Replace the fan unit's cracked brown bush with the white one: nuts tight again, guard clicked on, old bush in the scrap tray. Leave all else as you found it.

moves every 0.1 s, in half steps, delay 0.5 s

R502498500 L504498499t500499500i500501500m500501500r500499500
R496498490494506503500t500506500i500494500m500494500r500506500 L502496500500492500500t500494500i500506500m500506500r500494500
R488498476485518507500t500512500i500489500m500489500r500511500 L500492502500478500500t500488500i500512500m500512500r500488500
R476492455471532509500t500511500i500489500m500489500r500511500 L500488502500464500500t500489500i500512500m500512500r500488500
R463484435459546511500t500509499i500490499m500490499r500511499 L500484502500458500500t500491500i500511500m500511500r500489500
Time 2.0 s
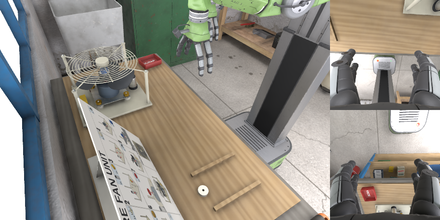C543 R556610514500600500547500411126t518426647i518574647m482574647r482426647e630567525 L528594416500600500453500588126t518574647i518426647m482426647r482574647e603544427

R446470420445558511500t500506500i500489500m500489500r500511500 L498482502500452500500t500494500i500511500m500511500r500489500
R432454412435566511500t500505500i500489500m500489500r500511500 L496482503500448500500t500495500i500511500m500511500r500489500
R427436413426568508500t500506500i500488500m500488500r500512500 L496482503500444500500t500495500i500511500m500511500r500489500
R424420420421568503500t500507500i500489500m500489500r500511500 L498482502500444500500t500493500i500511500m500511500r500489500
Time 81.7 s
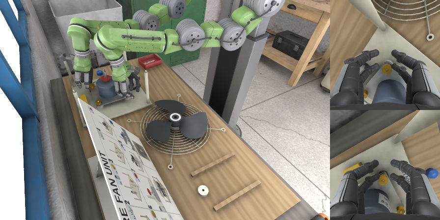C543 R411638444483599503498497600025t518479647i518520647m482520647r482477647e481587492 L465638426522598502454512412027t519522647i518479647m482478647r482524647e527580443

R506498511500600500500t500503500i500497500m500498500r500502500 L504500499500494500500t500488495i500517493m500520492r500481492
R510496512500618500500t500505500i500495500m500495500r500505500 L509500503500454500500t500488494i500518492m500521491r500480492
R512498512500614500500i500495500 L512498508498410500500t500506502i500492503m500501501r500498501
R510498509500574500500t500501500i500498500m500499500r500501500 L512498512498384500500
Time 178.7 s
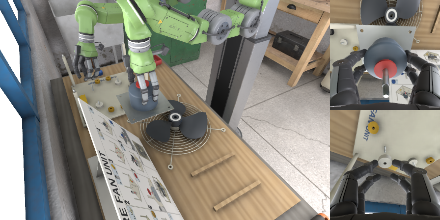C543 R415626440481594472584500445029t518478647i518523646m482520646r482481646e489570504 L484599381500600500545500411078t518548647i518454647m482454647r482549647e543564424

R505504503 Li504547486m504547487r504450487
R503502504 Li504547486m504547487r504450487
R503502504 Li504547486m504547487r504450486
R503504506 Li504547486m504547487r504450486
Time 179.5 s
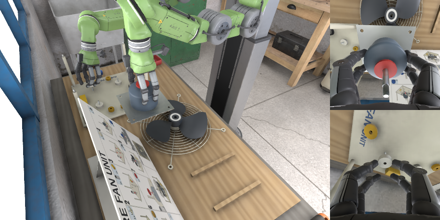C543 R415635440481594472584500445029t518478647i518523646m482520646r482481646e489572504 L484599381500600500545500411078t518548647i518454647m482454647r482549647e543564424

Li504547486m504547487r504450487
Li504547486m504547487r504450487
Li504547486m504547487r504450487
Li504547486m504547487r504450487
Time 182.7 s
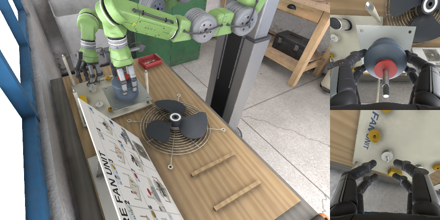C543 R415633443483595474581499442036t518474647i518526647m482525647r482475647e489573505 L462610406501600500545500411078t518548647i518454647m482454647r482549647e533567434

R502488585518532485500 L464514551
R503488566516526489500 L482516527
R507494539511516492500 L497508509
R505494515506508497500 L504498499
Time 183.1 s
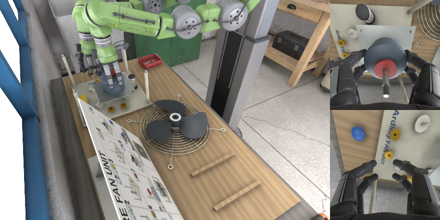C543 R414631461491599487565496424035t518474647i518526647m482525647r482475647e487570509 L446619427501600500545499411078t519548647i518454647m482454647r482548647e522567442

hold
R506496501
hold
hold
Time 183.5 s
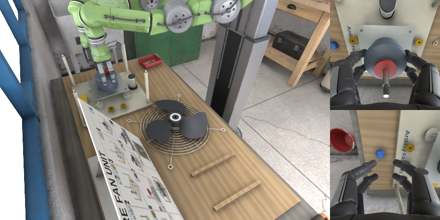C543 R414629477499600499547499412035t518474647i518526647m482525647r482475647e484567513 L438624436501600500545499411078t519548647i518454647m482454647r482549647e515564447

L507488503500502500500
L509492503
L508496501
L506496499
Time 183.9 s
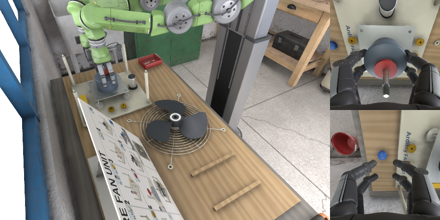C543 R414629478500600501545501411035t518474647i518526647m482525647r482475647e483566513 L438625436500600500545500411078t519548647i518454647m482454647r482549647e515565447

L504494499
L506494501
L506496501
L506494501
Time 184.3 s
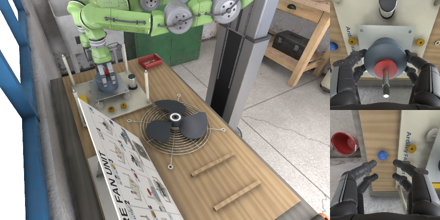C543 R414629478500600501545500411035t518474647i518526647m482525647r482475647e483566513 L438625436500600500544500410078t519548647i518454647m482454647r482549647e515565447

L504492501
L504492501
L506494501
L506494501
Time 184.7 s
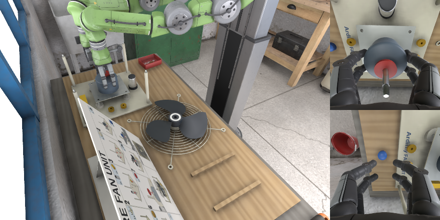C543 R414629478500600501545501411035t518474647i518526647m482525647r482475647e483566513 L438627436500600500544500410078t519548647i518454647m482454647r482549647e516565447

hold
hold
hold
hold
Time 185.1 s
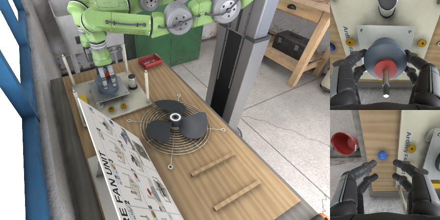C543 R414629478500600501545501411035t518474647i518526647m482525647r482475647e483566513 L438628436500600500544500410078t519548647i518454647m482454647r482549647e515566447

hold
L508486501
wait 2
R506478501 L506492501
R506460501 L506496501
R504452501 L508500501
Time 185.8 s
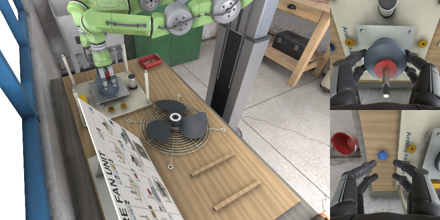C543 R414629478500600501545501411035t518474647i518526647m482525647r482475647e483566513 L438629436500600500544500410078t519548647i518454647m482454647r482549647e516566447

R505460503 L506500501
R505474503e489478496 L506498501
R506488501e493482495 L506504501t499478498i500536493m500536493r500461493
R506494501e493490495 Lt500492500i500513500m500513500r500486500
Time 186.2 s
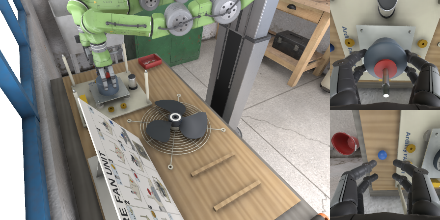C543 R414627478500600500545500411035t518474647i518526647m482525647r482475647e483566513 L438629436500600500544500410077t519548647i518454647m482454647r482549647e516567447

L508498501t500501500i500499500m500499500r500501500
Lt500501500i500499500m500499500r500501500
Lt500502500i500499500m500499500r500501500
Lt500502500i500499500m500499500r500501500
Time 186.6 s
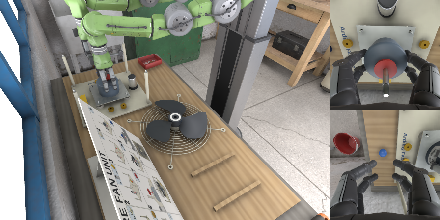C543 R414621478500600501545500411035t518474647i518526647m482525647r482475647e483562513 L438631436500600500544500410078t519548647i518454647m482454647r482549647e516567447

Lt500505500i500494500m500495500r500505500
Lt499509500i500488500m500488500r500511500
hold
Li500494499m500494499r500504499
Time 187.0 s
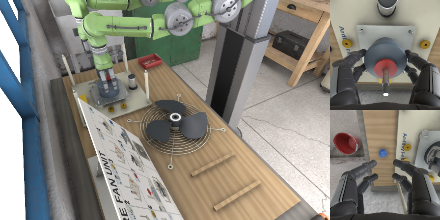C543 R414620478500600501545500411035t518474647i518526647m482525647r482475647e483562513 L438632436500600500544500410082t519550647i518452647m482451647r482551647e516567447

L504490501
L504468501r500499500
L506446499t500500499
L507428493500504500500
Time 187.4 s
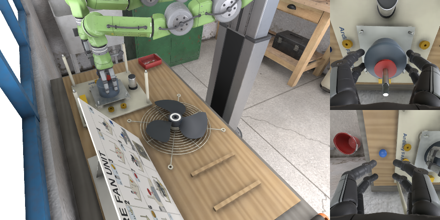C543 R414621478500600501545501411035t518474647i518526647m482525647r482475647e483561513 L439632436500600500544500410097t519557647i518444647m482443647r482559647e516567447

L510420488500510500500t500497499i500503500m500504500r500497500
L514424477498520498500t500492500i500509500m500509500r500491500
L521438466497528496500t500489500i500513500m500513500r500488500
L525454455497536496500t500491500i500513500m500513500r500488500
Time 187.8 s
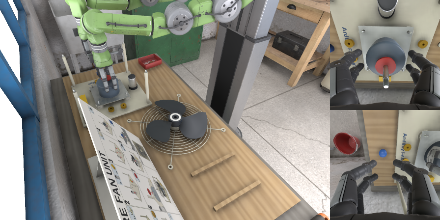C543 R414620478500600501545500411035t518474647i518526647m482525647r482475647e483561513 L438628436500600500544500410103t519560647i518440646m482440646r482560646e516566447

L530470448497542494500t500494500i500513500m500513500r500488500
L533486444497546494500t500496500i500512500m500513500r500488500
L533492442495548495500t500495500i500512500m500512500r500488500
L533498442495550495500t500493500i500512500m500512500r500488500
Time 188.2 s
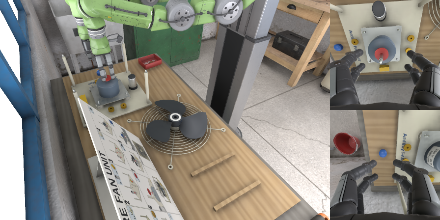C543 R414620478500600501545500411035t518474647i518526647m482525647r482475647e483561513 L440613433500600499535499406093t519554646i518446646m482446646r482555647e516562446

L532498440497550492500t500492500i500512500m500511500r500488500
L532498440497550492500t500489500i500505500m500505500r500490500
L533498442497550492500t500488500i500505500m500505500r500495500
L534500439497552492500t500488500r500496500
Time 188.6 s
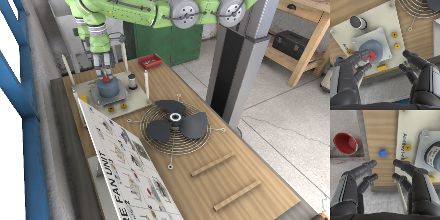C543 R414620478500600501545500411035t518474647i518526647m482525647r482475647e483561513 L446608422502600497505497400069t518546646i518461646m482461646r482541647e519558442

L532498440499550492500t500491498i500516496m500516496r500484496
L531498444499548492500t500499500i500501500m500501500r500499500
L530498446499546492500t500495499i500506499m500506499r500494499
L528504451499542492500t500500501i500493502m500493502r500507502
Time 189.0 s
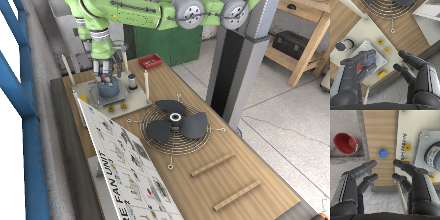C543 R414620478500600501545500411035t518474647i518526647m482525647r482475647e483561513 L452608409505600493468495405047t518535646i518472646m482472646r482528647e522556437

Re496496499 L525510457499536492500e505510481
L521520466499528494500i500495501m500495501r500505501
L516530475499522496500
L510540486498514498500
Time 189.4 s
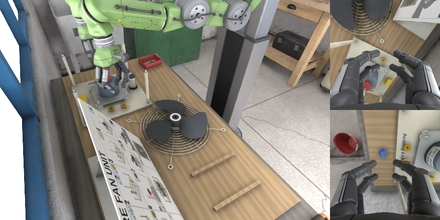C543 R414620478500600501545501411035t518474647i518526647m482525647r482475647e483561513 L458608396508599490437497423030t518526646i518480645m482480645r482520645e525554432

L505544495
L504528501
R502498502 L503508504
hold
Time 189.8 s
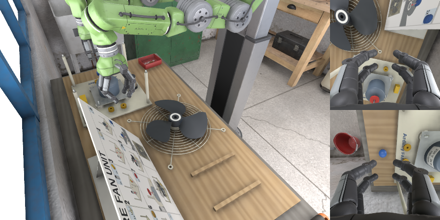C543 R414620478500600501545501411035t518474647i518526647m482525647r482475647e483561513 L463611388510599487420500440034t518525646i518475647m482475646r482525647e527556429

hold
hold
hold
R504500499 L502500500
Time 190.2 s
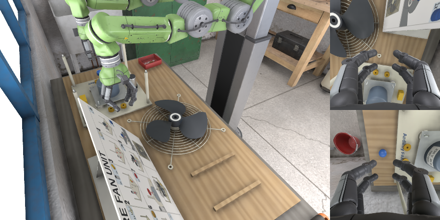C543 R414620478500600501545501411035t518474647i518526647m482525647r482475647e483561513 L463618386510599486417500444034t518525646i518475647m482475646r482525647e527560428

R504500497 L500500500
hold
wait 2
B500500495
B500500481
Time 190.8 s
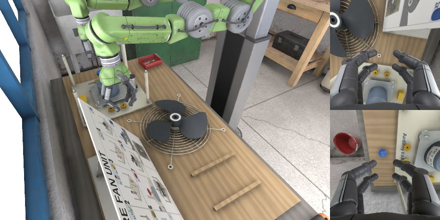C543 R414621477500600501545501411035t518474647i518526647m482525647r482475647e483561513 L463618386510599486417500444034t518525646i518475647m482475646r482525647e527560428

B500500464
B501500454
L501498506500500500500 B501500457
L503498504 B500500472
hold
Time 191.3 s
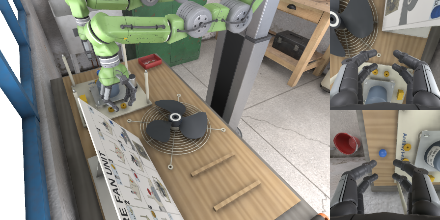C543 R414621479500600501544501410035t518474647i518526647m482525647r482475647e483561513 L462618387510599486417500444034t518525646i518475647m482475646r482525647e527560428

hold
hold
hold
hold
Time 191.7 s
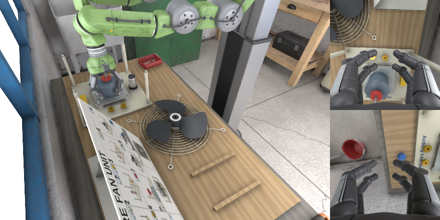C543 R411621498500600501534501406035t518474647i518526647m482525647r482475647e484561525 L449618402508599485411500454034t518525646i518475647m482475646r482525647e517560435

hold
hold
hold
hold
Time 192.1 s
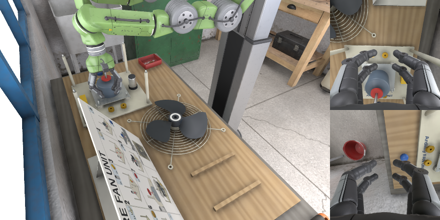C543 R411620500500600501533501406035t518474647i518526647m482525647r482475647e484561527 L447618404508599485411500455034t518525646i518475647m482475646r482525647e516560437

hold
R504502501 L504502499
R502514502e496512499 L502514502e496514499
R502530502e496530499 L502530502e496530499
